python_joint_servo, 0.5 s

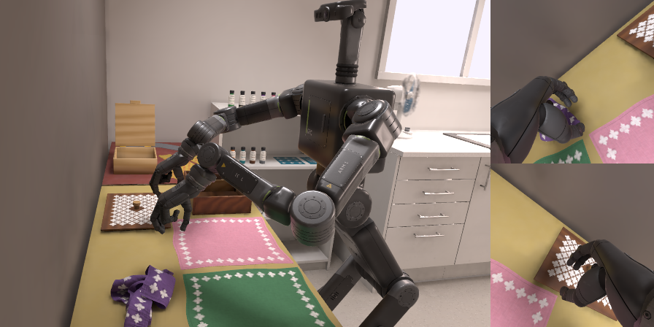R joints 65 38 -78 105 35 -77 70, 519 -128 112, -1 0 -100, 100 -3 -1, 40, tips 15 19 124, 24 74 125, 6 74 125, -10 40 66, -21 39 60. L joints 50 31 -56 103 28 -83 53, 525 123 112, -1 0 -100, -100 3 1, 39, tips 15 -20 124, 24 -74 125, 7 -74 126, -10 -40 66, -22 -39 60. Torso joints 344. Base. Camera 620 1107 587, -27 -92 -28, -96 25 7
right.servo_j([1.139, 0.655, -1.361, 1.832, 0.614, -1.346, 1.228])
right.gripper.move(0.040)
right.move_thumb(0.015, 0.019, 0.124)
right.move_index(0.024, 0.074, 0.125)
right.move_middle(0.006, 0.074, 0.125)
right.move_ring(-0.010, 0.040, 0.066)
right.move_little(-0.021, 0.039, 0.060)
left.servo_j([0.865, 0.544, -0.979, 1.800, 0.486, -1.452, 0.928])
left.gripper.move(0.039)
left.move_thumb(0.015, -0.020, 0.124)
left.move_index(0.024, -0.074, 0.125)
left.move_middle(0.007, -0.074, 0.126)
left.move_ring(-0.010, -0.040, 0.066)
left.move_little(-0.022, -0.039, 0.060)
torso.move(0.344)
base.move(0.000, 0.000, 0.000)

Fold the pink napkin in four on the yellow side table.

right.servo_j([1.139, 0.648, -1.361, 1.812, 0.618, -1.336, 1.219])
right.move_thumb(0.015, 0.020, 0.124)
right.move_ring(-0.010, 0.041, 0.066)
left.servo_j([0.868, 0.538, -0.980, 1.780, 0.488, -1.443, 0.921])
left.move_index(0.024, -0.073, 0.125)
base.move(-0.124, 0.002, 0.000)
